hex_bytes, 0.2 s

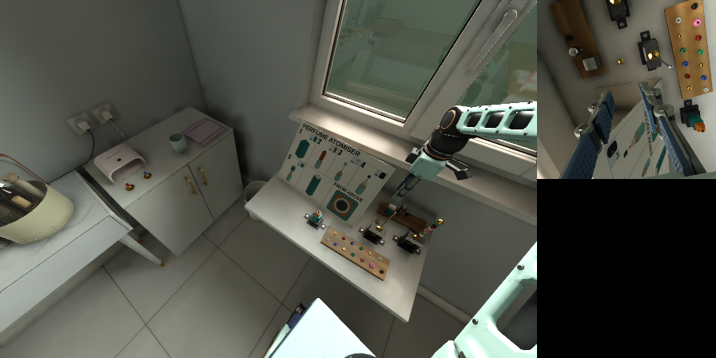R 457 562 395, -1 100 0, -61 -1 -79, 36. Base. Camera 798, 0 78 62, 100 0 0

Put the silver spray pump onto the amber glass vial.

96B6568E980480981ABC5800800800
